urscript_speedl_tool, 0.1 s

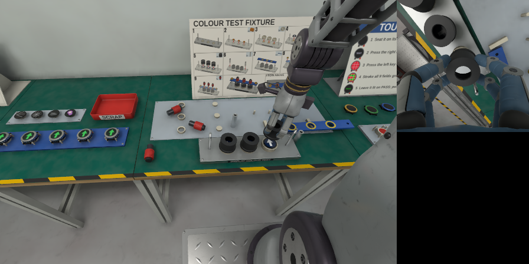R 248 432 374, 0 100 1, 45 -1 89, 36, tips 19 -26 146, 18 27 146, -18 28 146, -18 -26 146. Base. Head -4 51. Camera 546, 0 78 63, 100 0 0

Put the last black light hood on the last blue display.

speedl(in_tool([-0.011, 0.002, 0.053, 0.00, 0.00, 0.00]), a=5)
rq_move(211)
set_thumb([0.000, 0.000, 0.000])
set_index([0.005, 0.009, 0.009])
set_middle([0.000, 0.000, 0.000])
set_ring([0.005, -0.008, 0.009])
set_base([0.000, 0.000, 0.00])
set_head([0.00, 0.00])
